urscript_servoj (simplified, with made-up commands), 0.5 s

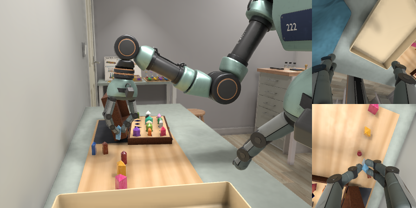R joints 24 0 94 3 -111 -14, 549 -223 118, 11 5 -99, 96 27 12, 5, tips 0 -12 145, 12 11 146, -12 11 146. L joints 0 48 130 68 -107 157, 364 282 189, 0 -26 -97, 50 -84 23, 126, tips 0 75 145, 12 -74 147, -12 -74 147. Torso joints 763. Base. Camera 566 505 348, -17 -96 -21, -99 17 0
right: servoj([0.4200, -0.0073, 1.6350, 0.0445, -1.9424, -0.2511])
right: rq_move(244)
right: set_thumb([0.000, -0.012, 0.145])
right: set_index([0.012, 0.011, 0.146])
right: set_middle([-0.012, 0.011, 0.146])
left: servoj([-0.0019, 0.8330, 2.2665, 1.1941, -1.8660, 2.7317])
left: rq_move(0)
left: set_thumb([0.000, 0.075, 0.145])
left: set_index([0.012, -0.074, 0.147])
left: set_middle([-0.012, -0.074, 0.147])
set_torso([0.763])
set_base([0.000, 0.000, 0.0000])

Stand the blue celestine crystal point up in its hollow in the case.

right: servoj([0.1876, 0.3750, 1.9070, 0.4374, -1.9485, 0.0517])
right: rq_move(255)
right: set_thumb([0.000, -0.003, 0.141])
right: set_index([0.012, 0.004, 0.143])
right: set_middle([-0.012, 0.004, 0.144])
left: servoj([-0.0008, 0.8307, 2.2646, 1.1920, -1.8679, 2.7299])
set_base([0.000, 0.000, 0.0002])
